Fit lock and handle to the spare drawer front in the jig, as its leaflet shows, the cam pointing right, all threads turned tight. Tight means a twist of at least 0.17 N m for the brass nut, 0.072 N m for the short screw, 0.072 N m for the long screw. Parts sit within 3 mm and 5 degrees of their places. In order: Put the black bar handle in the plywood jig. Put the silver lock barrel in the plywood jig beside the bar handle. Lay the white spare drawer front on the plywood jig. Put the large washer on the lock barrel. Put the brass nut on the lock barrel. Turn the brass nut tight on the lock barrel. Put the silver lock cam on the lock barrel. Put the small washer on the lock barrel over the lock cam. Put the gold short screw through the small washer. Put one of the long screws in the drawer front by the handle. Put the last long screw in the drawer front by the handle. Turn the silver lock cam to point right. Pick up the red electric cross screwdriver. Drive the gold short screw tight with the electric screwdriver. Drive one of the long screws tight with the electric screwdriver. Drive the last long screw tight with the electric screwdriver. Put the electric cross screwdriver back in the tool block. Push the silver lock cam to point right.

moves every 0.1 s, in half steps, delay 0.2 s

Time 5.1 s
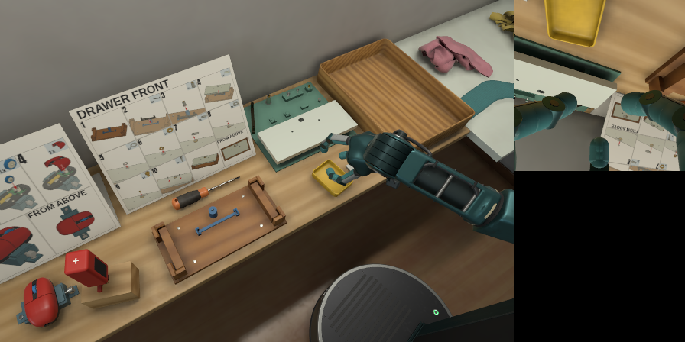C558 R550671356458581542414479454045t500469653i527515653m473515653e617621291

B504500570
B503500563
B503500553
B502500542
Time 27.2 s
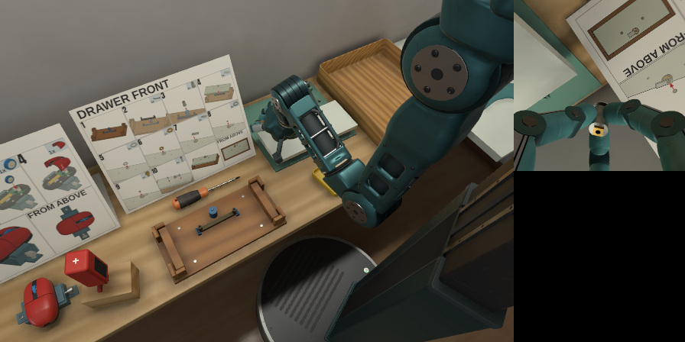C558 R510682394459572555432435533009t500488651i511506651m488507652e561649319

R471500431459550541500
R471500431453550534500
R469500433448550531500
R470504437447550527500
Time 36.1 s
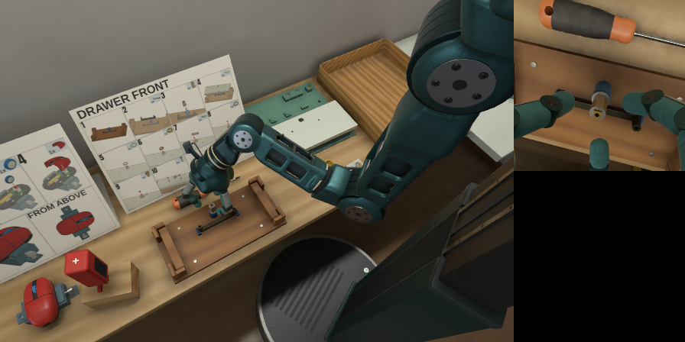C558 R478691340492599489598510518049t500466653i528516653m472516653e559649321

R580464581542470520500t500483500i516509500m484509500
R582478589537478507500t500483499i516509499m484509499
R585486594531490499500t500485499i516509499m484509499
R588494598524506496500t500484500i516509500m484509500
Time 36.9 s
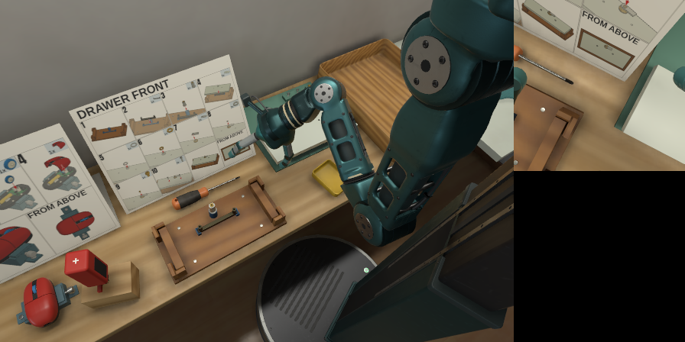C558 R510676375471592527588514545144t500421653i570541653m430541653e564649309

R585524601485544487500t500499499
R583536601462540480500
R580544598447534478500
R562544577450522481500
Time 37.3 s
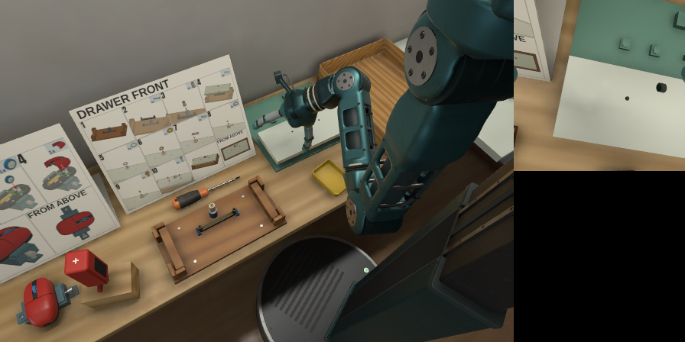C558 R529679394484593534598511517148t500415652i574542653m426542653e560649316

R543538549464512488500
R522522521482504494500
R507506504
R500500498
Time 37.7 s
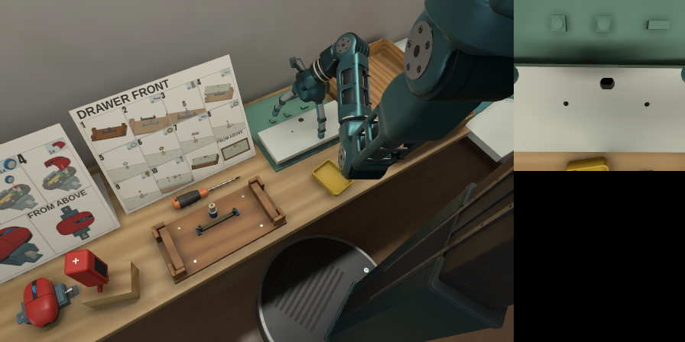C558 R543689410499600502600501498148t500416652i574542653m426542653e560646343

hold
hold
hold
R499500502
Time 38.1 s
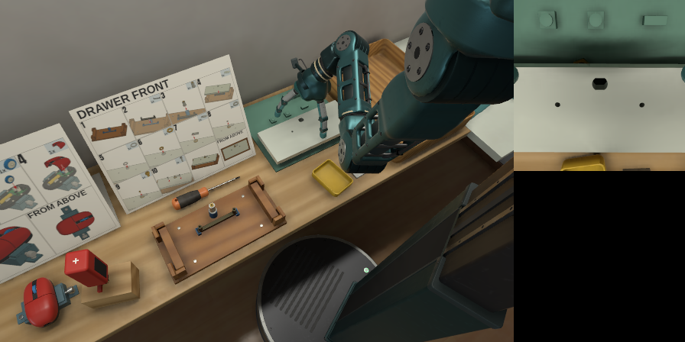C558 R544689410500600500600500497148t500416652i574542653m426542653e560646345

hold
R500502500
R500502500
hold
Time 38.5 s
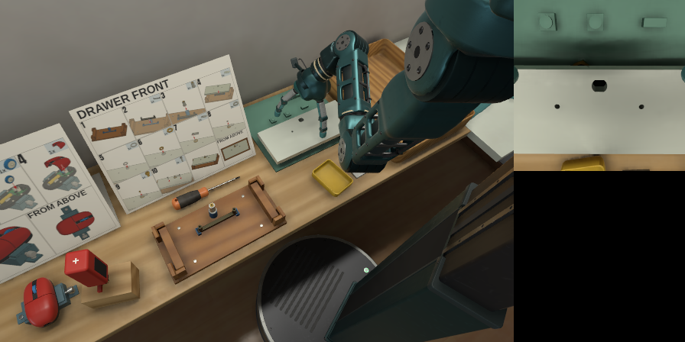C558 R544689411500600500600500497148t500416652i574542653m426542653e560646345

hold
Rt500498499i501500499m499500499
Rt500492496i506504496m494504496
Rt500483490i514508491m486508491
Rt500479486i518511487m482511487
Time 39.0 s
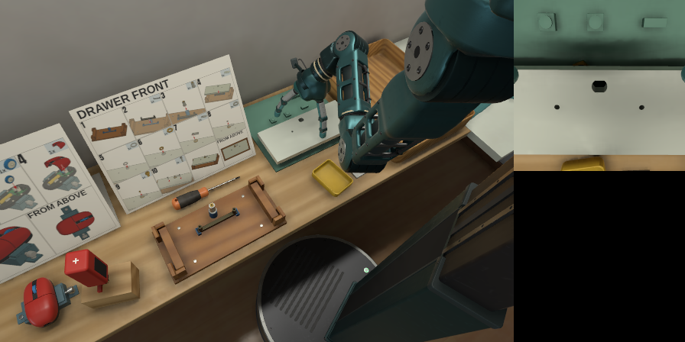C558 R544690411500600500600500497148t500416652i573542653m426542653e560646345

Rt500484487i515509488m485509488
hold
hold
hold
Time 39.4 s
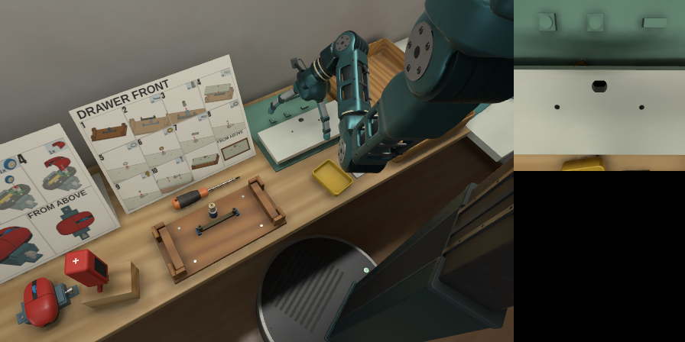C558 R544690411500600500600500497148t500396640i588551643m412551643e560646345

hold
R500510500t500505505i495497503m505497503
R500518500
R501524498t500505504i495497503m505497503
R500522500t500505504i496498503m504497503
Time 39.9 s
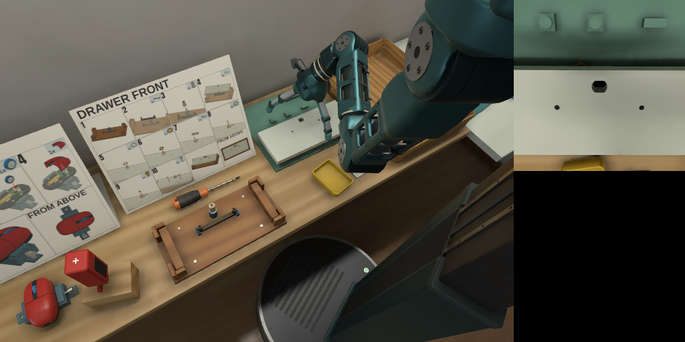C558 R544690411500600500600500497148t500393636i592553639m408553639e560646345

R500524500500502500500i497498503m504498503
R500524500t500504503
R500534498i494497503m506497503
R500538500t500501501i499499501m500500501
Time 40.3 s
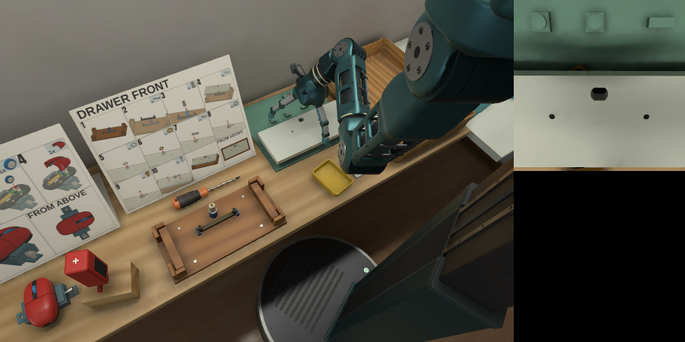C558 R544695411500600500600500497148t500399641i587550642m413550642e560646345

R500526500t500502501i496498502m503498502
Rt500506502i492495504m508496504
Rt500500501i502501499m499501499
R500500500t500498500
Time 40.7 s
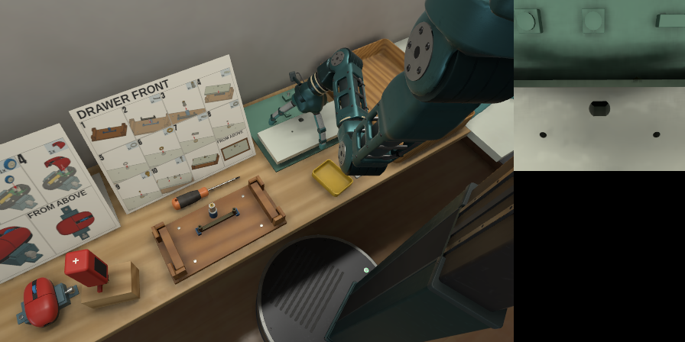C558 R544702411500600500600500497148t500402644i583548645m416549645e560646344

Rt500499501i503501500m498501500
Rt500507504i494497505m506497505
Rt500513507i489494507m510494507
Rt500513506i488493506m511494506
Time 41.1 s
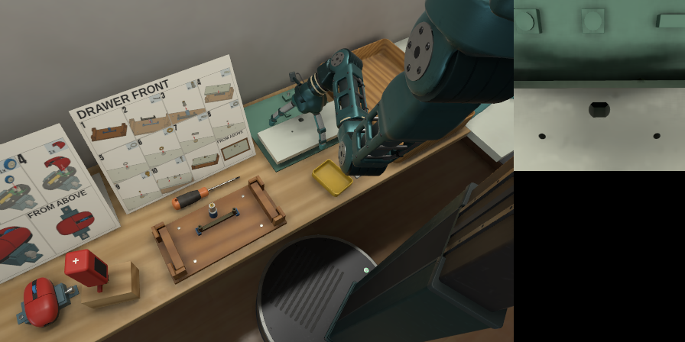C558 R544702411500600500600500497148t500402645i584549645m416548645e560646344

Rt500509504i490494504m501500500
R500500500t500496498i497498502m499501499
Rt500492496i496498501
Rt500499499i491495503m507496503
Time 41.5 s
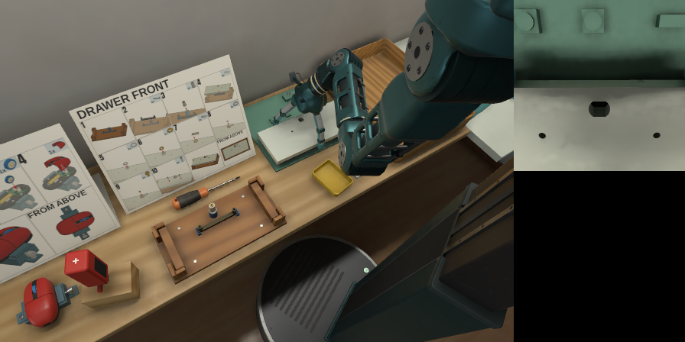C558 R544702411500600500600500497148t500415651i574543651m422545649e560646344

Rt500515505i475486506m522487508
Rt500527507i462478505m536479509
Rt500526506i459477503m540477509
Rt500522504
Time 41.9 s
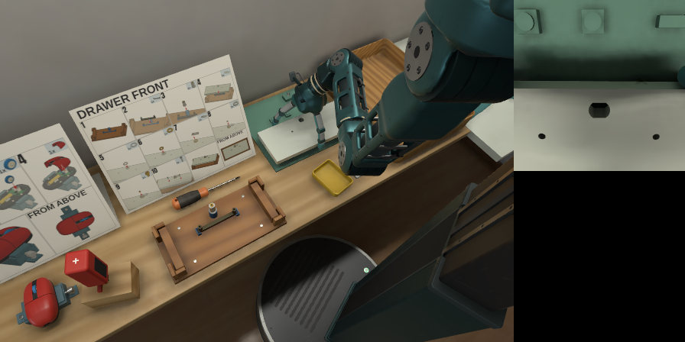C558 R544702411500600500600500497148t500415651i569540653m422545649e560646344

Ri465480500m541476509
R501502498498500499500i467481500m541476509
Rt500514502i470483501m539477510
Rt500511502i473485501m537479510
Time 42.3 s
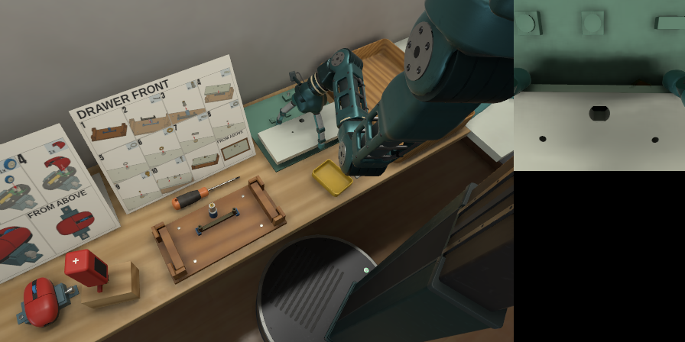C558 R544702411500600501600500497141t500426654i561535656m419547648e560646344

Rt500508501i477487501m534480510
Rt500505501i480489502m531482510
R500496498t500504501i482490502m529483510
R500484498t500503501i483490502m528484510
R495462495i484491502m527485510
R490438492t500503500
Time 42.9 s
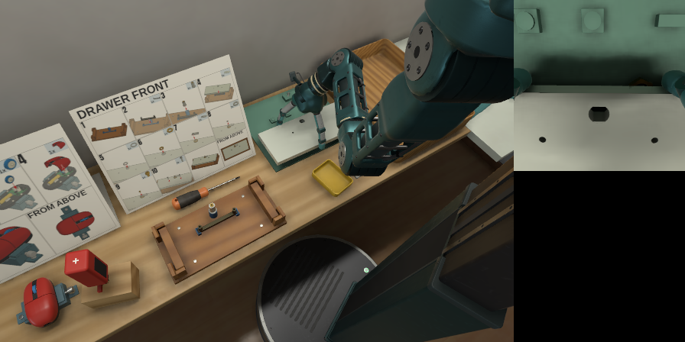C558 R544701410500600500600500497142t500426655i560535656m418547647e560646344

R480422478i485491502m526485509
R469418464
R457428449t500502501
R450440440
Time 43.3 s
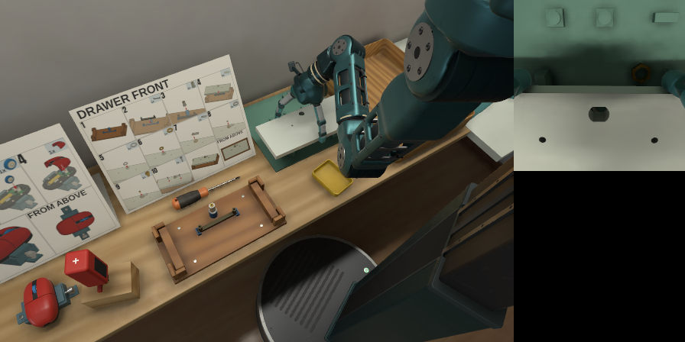C558 R541689407500600501600500497142t500426654i560535656m418547647e560646343

R445452435i486492502
R444462431t500503501i484491502m527485510
R441470428t500504501i483490502m528484510
R439476427500502500500t500505501i482490502m529483510
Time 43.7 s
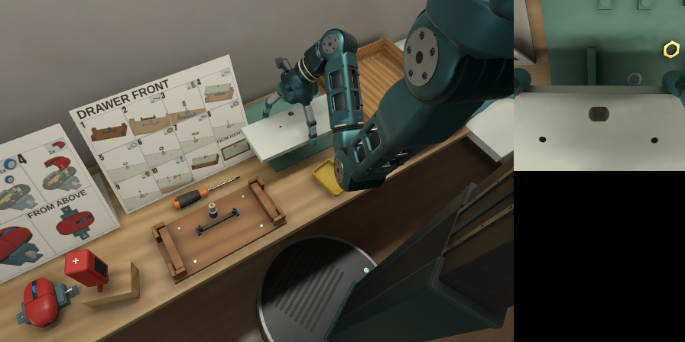C558 R530677395501600501600499497142t500426655i560535656m418547647e558648336

R436482425
R438488425498498500500i482489502
R439494427
R439498427
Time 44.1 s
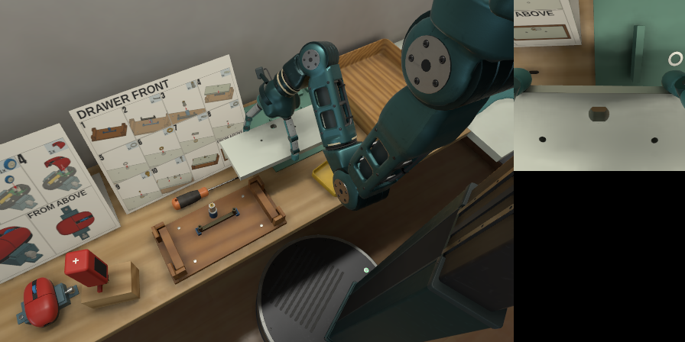C558 R517672379501600501600499496142t500426655i560535656m418547647e557649327

R438504425498498500500
R438508425
R439512427499498502500
R437518427499498502500
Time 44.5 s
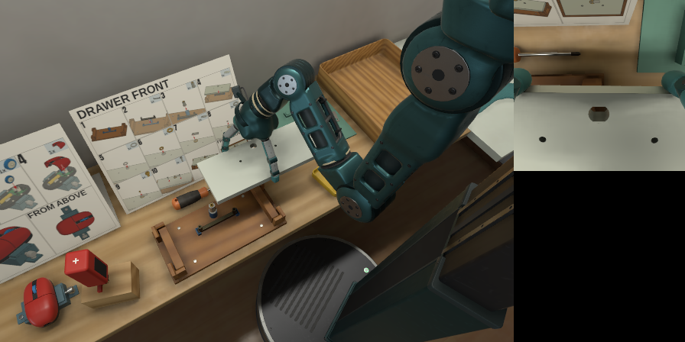C558 R505673366501600501600499497142t500426655i560535656m418547647e558649322

R439524429
R442530430498498500500
R444538433
R448546439
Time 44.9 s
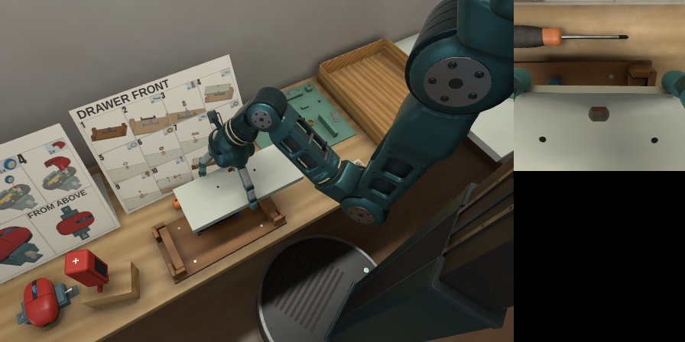C558 R490677348501600501600499498142t500426655i560535656m418547647e560649320

R459546452
R473538467
R486522485
hold
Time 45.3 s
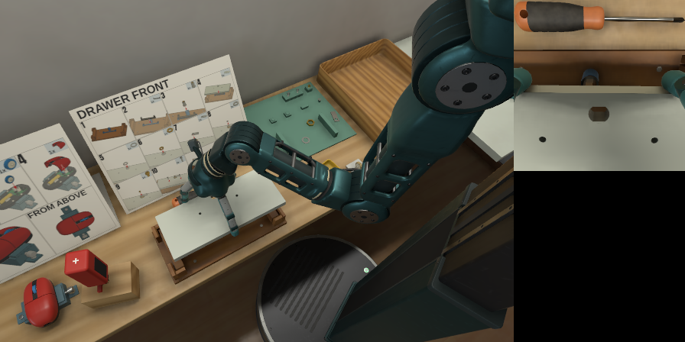C558 R481687337501600501600499499141t500426655i560535656m418547647e559649321

hold
hold
hold
hold
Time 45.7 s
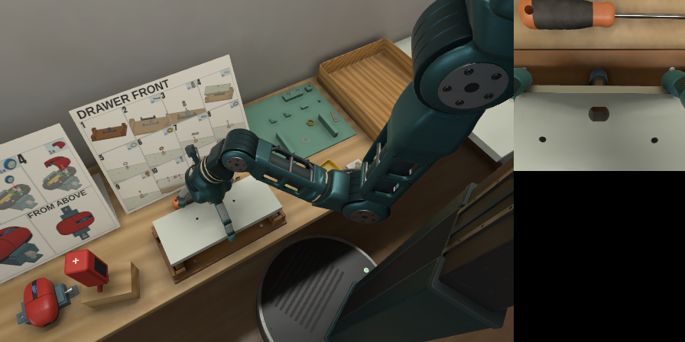C558 R479689336501600500600499499141t500426655i560535656m418547647e558649320

R502496500
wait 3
R498500500
R498504500500500502500
R499508502503500503500
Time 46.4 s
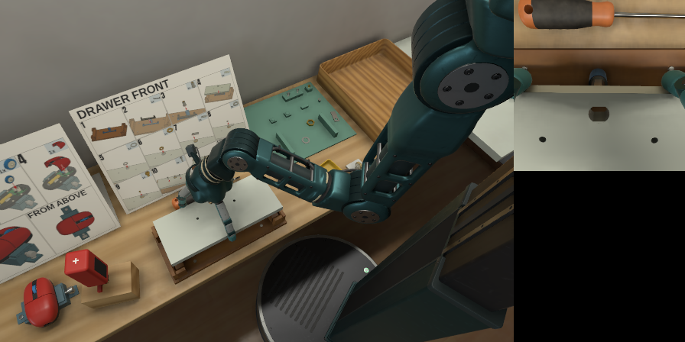C558 R480689336501600500600499499141t500426655i560535656m418547647e559649320

R499508504503500503500
R500508502
R500510500
R500510500
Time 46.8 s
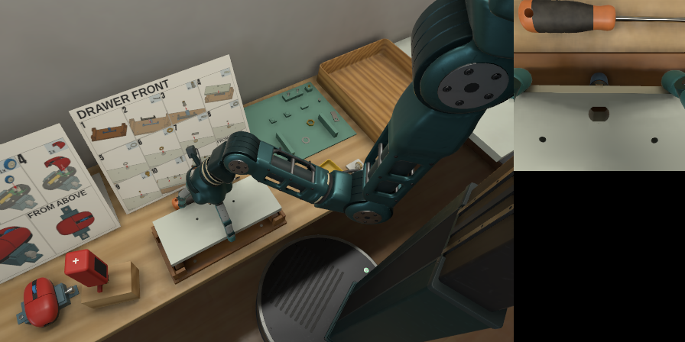C558 R479690336499600502600501499141t500426655i560535656m418547647e560649320

R500510500
R500510500
R500510500
R500508500
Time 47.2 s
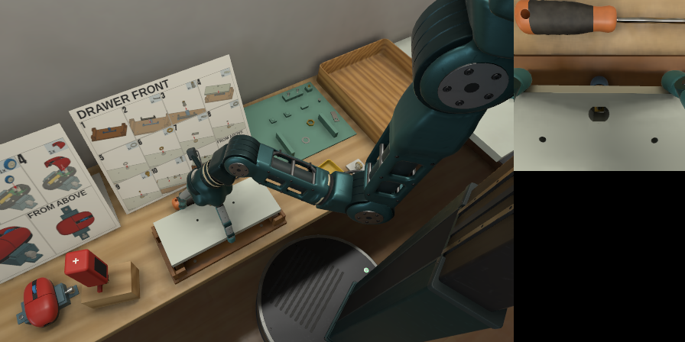C558 R479693336498600502600502499141t500426655i560535656m418547647e561649320

R500508500
R500510500
R500510500
R500508500
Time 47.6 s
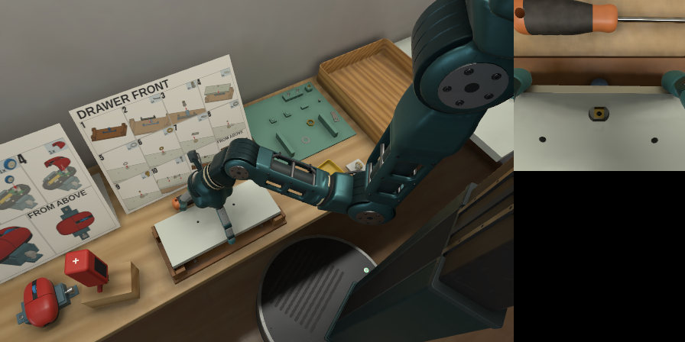C558 R479695336498600502600502499141t500426655i560535656m418547647e561649320

R502506500
R502506500
R502508500500500500500
hold
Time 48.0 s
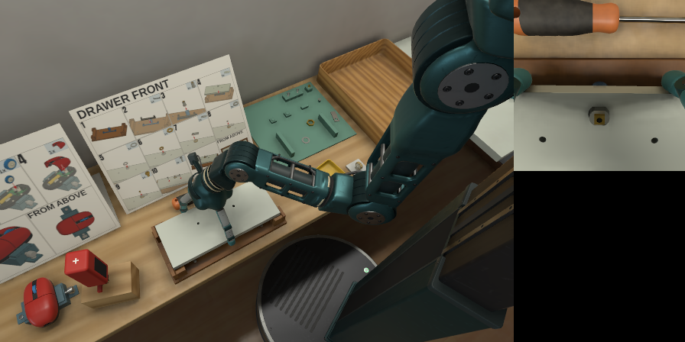C558 R479697336498600502600502499142t500426655i560535656m418547647e561649320

hold
hold
R500502500500500500500i483490502m523487509
Rt500498498i496498501m518490508
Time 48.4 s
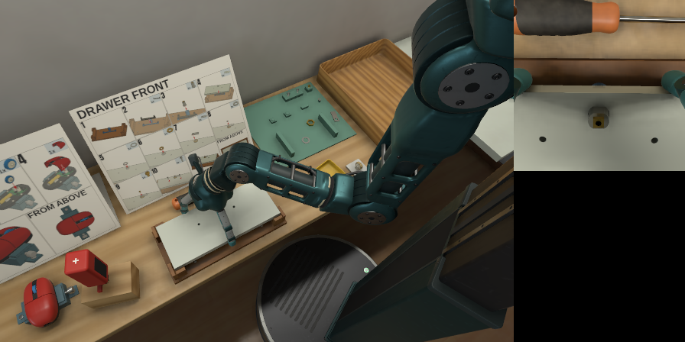C558 R479699336498600502600502499141t500427655i560535656m418547647e562649320

Rt500478490i519511493m500500499
Rt500468483i531518484m489507491
Ri530517484m486508490
Rt500486491i520512486m487507491
Rt500494495i509505493m495503496
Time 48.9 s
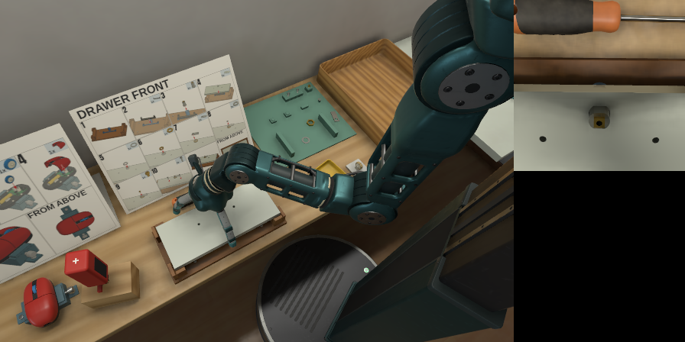C558 R479699336498600502600502500148t500401643i582547647m413550643e562649320

Ri503502497m500500499
hold
R500498500
R500486500
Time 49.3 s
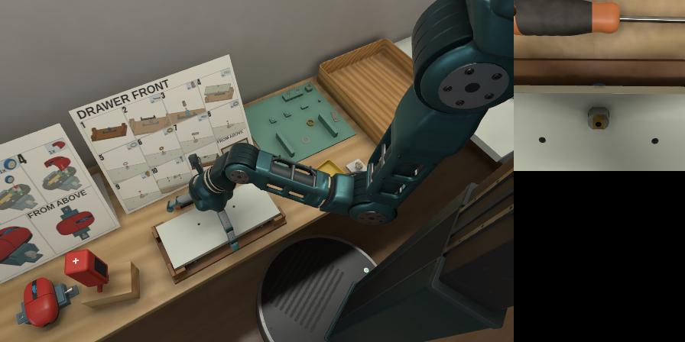C558 R479699336498600502600502499148t500392635i595555637m406554637e562649320

R500472500
R498456500
R500448500
R500464500
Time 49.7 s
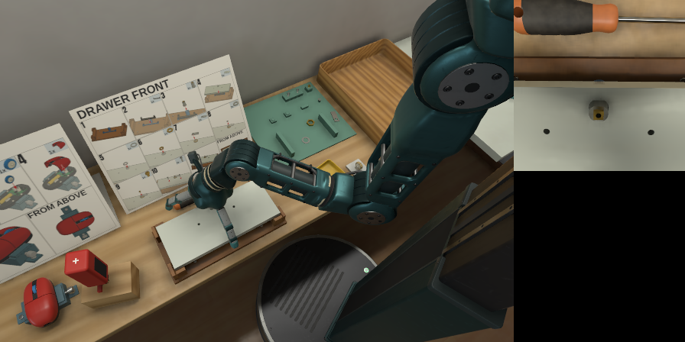C558 R479695336498600502600502499148t500391635i595555637m407554638e561649320

R500486500
hold
hold
hold
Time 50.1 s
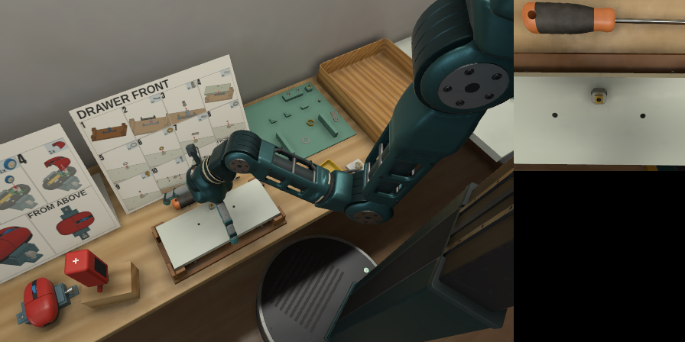C558 R479689336498600502600502499148t500391635i595555637m407554638e560649320

Rt500504504i497498503m501499502
Rt500511509i490494508m508495507
Rt500517513i483490512m516491512
Rt500517512i482490512m518490512
Rt500512508m513492508
Ri493496504
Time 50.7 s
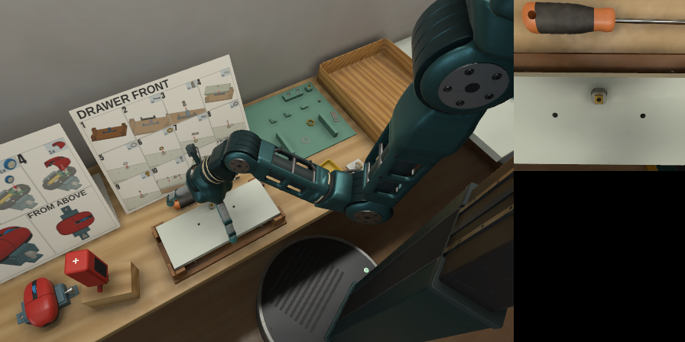C558 R479689336498600502600502499148t500402644i586550644m414550644e560649320

hold
Rt500502501
R500496502t500505500i497498500m503498500
R508480508501492506500t500510500i492496500m508495500
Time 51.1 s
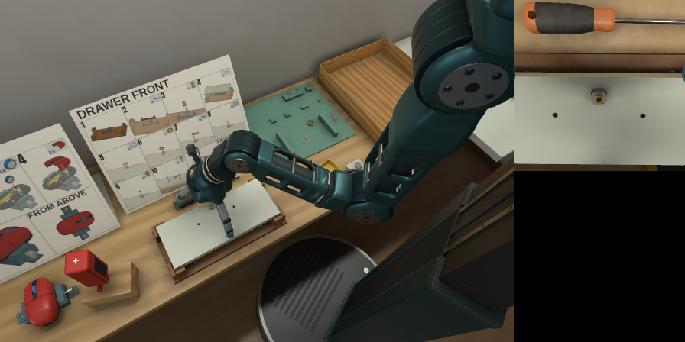C558 R479689336498600502600502499148t500414652i574542652m426542652e560649320

R519464520503482512500t500512500i489494500m511494500
R532458531506474517500t500510500i490494500m510494500
R542462543509472518500t500507500i490494500m510494500
R547468550511470518500t500505500i490494500m510494500
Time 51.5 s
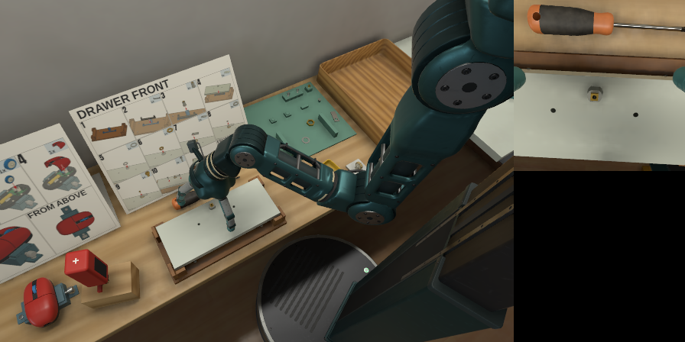C558 R481685338494600503600506505135t500424652i565538653m435538652e562649319

R550474554514472513500t500505500i490494500m511494500
R553478557516474508500t500506500i490494500m511494500
R557482564517476502500t500508500i490494500m511494500
R560486568516484498500t500509500i490494500m511494500
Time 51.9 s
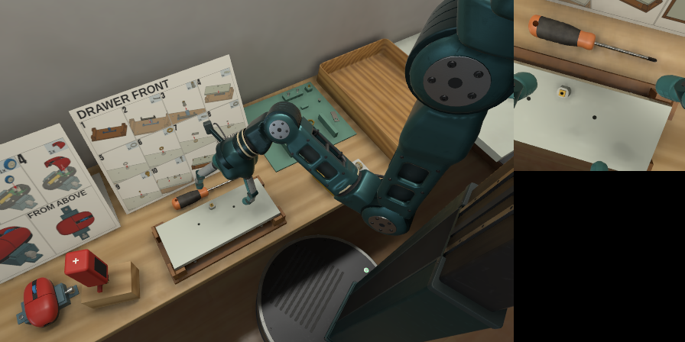C558 R490678348480598508595517527109t500433653i553531653m447530652e569649314

R562490569516494498500t500509500i490494497m510494496
R565494571515502501500t500509500i490494492m510494491
R565496571513510503500t500509500i490494489m511494487
R565498571511518503500t500510499i489494487m510494488
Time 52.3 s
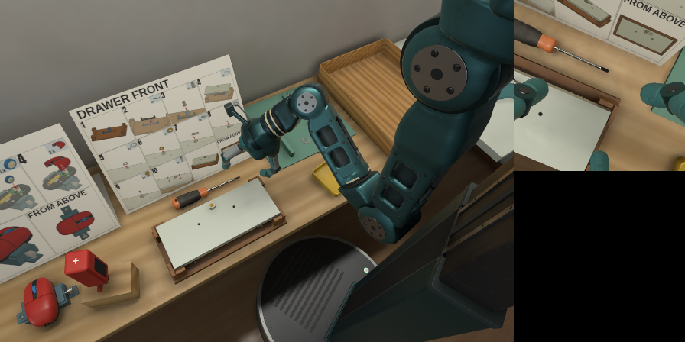C558 R503674362477596517591515540083t500443653i541523652m460523652e567649310

R565502571511524501500t500512493i490494491m510494492
R563504571510528500500t500512489i492495495m504497497
R563506571512534499500t500512486i498499499m503498499
R563510571513538501500t500511490i497498500m503499500
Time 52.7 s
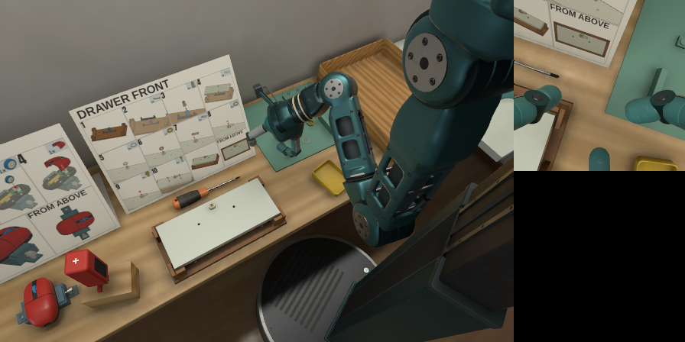C558 R515674375476594525593515533056t500454652i528516639m473516638e563649308

R564512569509540502500t500509495i498499500
R562514569504542501500t500506499i499500500m501500500
R561516571500542500500t500498502i494497497m506497497
R561522571494538499500t500494501i499500500m501500500
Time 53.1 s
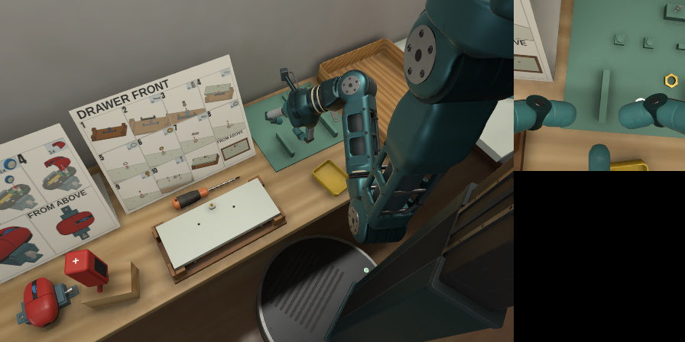C558 R528675390482591538598515511038t500470637i523513637m477513636e561649309

R560526568490534500500t500501499
R548526554489524499500t500505498
R534524537489512499500
R517514520
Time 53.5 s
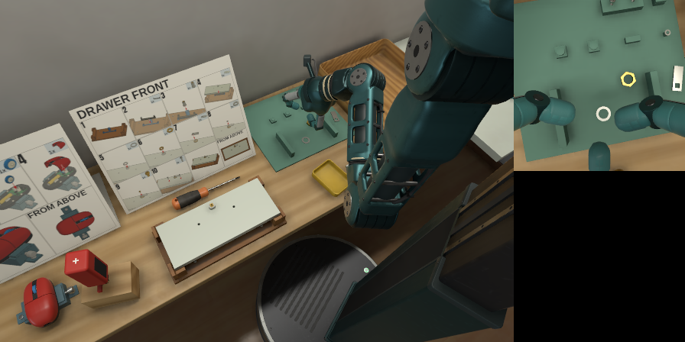C558 R543680406493592538597516480035t500470637i520512636m480512636e560649318

Rt500501500
hold
hold
hold
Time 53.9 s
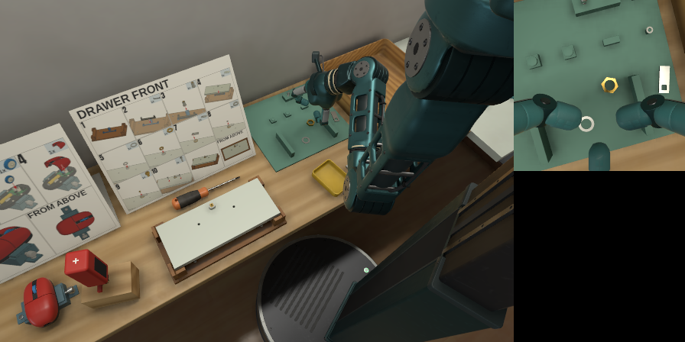C558 R548683411495594534596514474032t500475636i521512636m479512636e560649324

R496498483483498496500
R491504465466494494500
R489540464455492493500
R491582471455494493500
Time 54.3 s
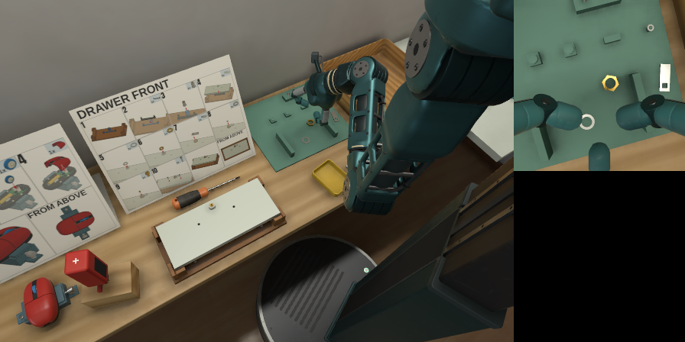C558 R548683409496595530596512474032t500475636i521512636m479512636e560649325

R495590481470496495500
R498574490487498499500
R499540494
R500514498500500500500
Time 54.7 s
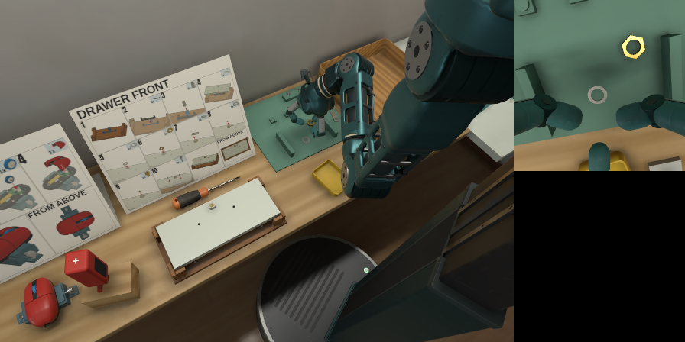C558 R546694403500600503597501476032t500475636i521512636m479512636e560649332

hold
R500500500
R500502500
R500516500
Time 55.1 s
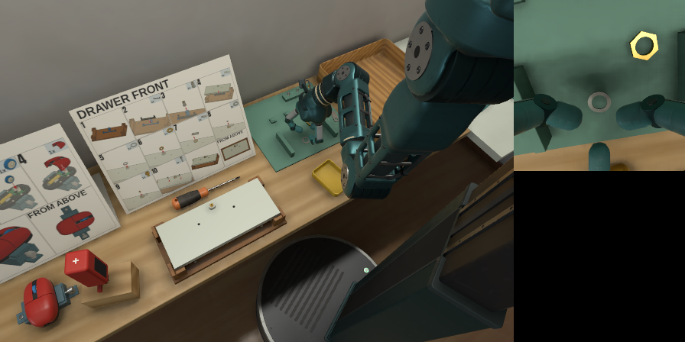C558 R546702402500600500597500477032t500475636i521512636m479512636e560649332

R500530502
R500536502
R500536502
R500532500500500500500
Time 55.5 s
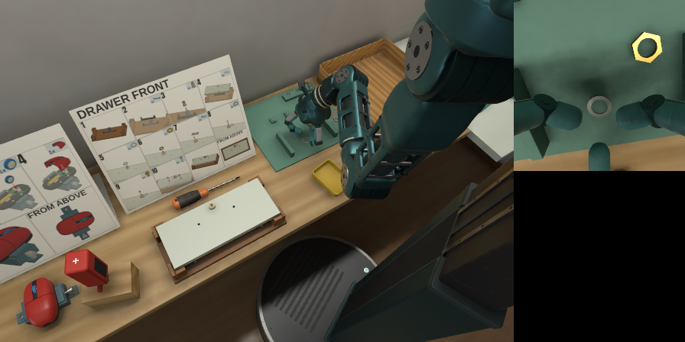C558 R546705402500600500597500477032t500475636i521512636m479512636e560649332

R500524500
R500512500
hold
hold
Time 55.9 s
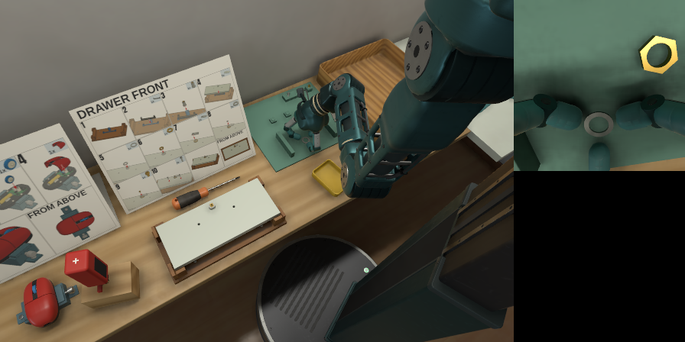C558 R546711402500600500597500477032t500475636i521512636m479512636e560649332

Rt500505501i496498501m504498501
hold
Rt500504500i496498500
Rt500504500i495497500m504497500
